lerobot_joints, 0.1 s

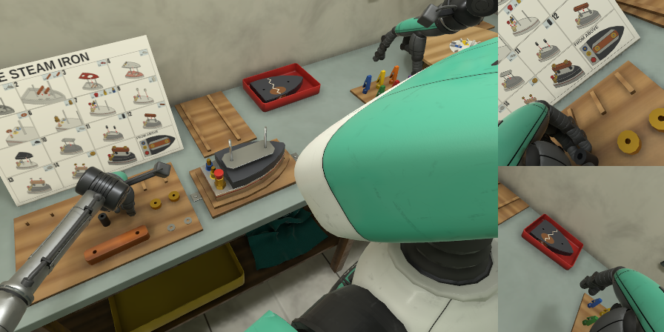R joints 100 112 -57 130 91 -81 32, 381 -419 242, 1 0 -100, 98 -20 1, 96, tips 15 -12 123, 24 106 124, 6 106 125, -10 40 66, -21 40 59. L joints 109 57 -106 107 62 -52 51, 588 189 33, 0 0 -100, -98 19 0, 10, tips 15 -34 124, 21 -60 125, 3 -58 125, -13 -54 122, -28 -56 110. Torso joints 172. Base. Camera 73 240 655, 53 -40 -75, -63 -78 -2
{"right_j1.pos": 99.6, "right_j2.pos": 111.9, "right_j3.pos": -56.6, "right_j4.pos": 129.9, "right_j5.pos": 91.2, "right_j6.pos": -80.7, "right_j7.pos": 31.9, "right_grip.pos": 100, "right_thumb_x.pos": 14.8, "right_thumb_y.pos": -12.3, "right_thumb_z.pos": 122.6, "right_index_x.pos": 23.8, "right_index_y.pos": 106.1, "right_index_z.pos": 124.1, "right_middle_x.pos": 6.0, "right_middle_y.pos": 106.4, "right_middle_z.pos": 125.4, "right_ring_x.pos": -9.8, "right_ring_y.pos": 40.0, "right_ring_z.pos": 66.0, "right_little_x.pos": -20.9, "right_little_y.pos": 39.6, "right_little_z.pos": 59.3, "left_j1.pos": 108.8, "left_j2.pos": 56.5, "left_j3.pos": -106.2, "left_j4.pos": 106.6, "left_j5.pos": 61.5, "left_j6.pos": -51.7, "left_j7.pos": 51.0, "left_grip.pos": 10, "left_thumb_x.pos": 15.0, "left_thumb_y.pos": -34.4, "left_thumb_z.pos": 124.3, "left_index_x.pos": 21.2, "left_index_y.pos": -60.1, "left_index_z.pos": 125.5, "left_middle_x.pos": 3.4, "left_middle_y.pos": -58.2, "left_middle_z.pos": 125.0, "left_ring_x.pos": -12.8, "left_ring_y.pos": -54.1, "left_ring_z.pos": 121.8, "left_little_x.pos": -27.7, "left_little_y.pos": -56.0, "left_little_z.pos": 109.6, "t1.pos": 171.5, "forward.pos": 0.0, "left.pos": 0.0, "turn_left.pos": 0.0}

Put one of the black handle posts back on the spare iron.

{"right_j1.pos": 99.6, "right_j2.pos": 111.9, "right_j3.pos": -56.6, "right_j4.pos": 129.9, "right_j5.pos": 91.2, "right_j6.pos": -80.7, "right_j7.pos": 31.9, "right_grip.pos": 100, "right_thumb_x.pos": 15.4, "right_thumb_y.pos": -13.0, "right_thumb_z.pos": 122.8, "right_index_x.pos": 23.8, "right_index_y.pos": 106.1, "right_index_z.pos": 124.1, "right_middle_x.pos": 6.0, "right_middle_y.pos": 106.6, "right_middle_z.pos": 125.4, "right_ring_x.pos": -9.8, "right_ring_y.pos": 39.9, "right_ring_z.pos": 65.8, "right_little_x.pos": -20.7, "right_little_y.pos": 39.6, "right_little_z.pos": 59.5, "left_j1.pos": 109.3, "left_j2.pos": 56.6, "left_j3.pos": -105.9, "left_j4.pos": 106.7, "left_j5.pos": 62.2, "left_j6.pos": -52.2, "left_j7.pos": 50.5, "left_grip.pos": 0, "left_thumb_x.pos": 15.9, "left_thumb_y.pos": -41.9, "left_thumb_z.pos": 122.1, "left_index_x.pos": 20.4, "left_index_y.pos": -55.1, "left_index_z.pos": 123.4, "left_middle_x.pos": 3.8, "left_middle_y.pos": -55.1, "left_middle_z.pos": 123.5, "left_ring_x.pos": -12.8, "left_ring_y.pos": -54.0, "left_ring_z.pos": 121.8, "left_little_x.pos": -27.6, "left_little_y.pos": -56.6, "left_little_z.pos": 109.5, "t1.pos": 171.5, "forward.pos": 0.1, "left.pos": 0.1, "turn_left.pos": 0.0}
